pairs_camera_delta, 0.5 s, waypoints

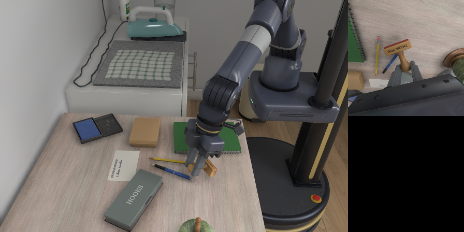R 50 137 852, -27 85 46, 44 53 -73, 27. Camera 1434, 1 -81 -59

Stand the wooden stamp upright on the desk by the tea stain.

position x=+53 y=-21 z=-13 rotation rx=-10.9 ry=-9.0 rz=+28.9 grip=-27
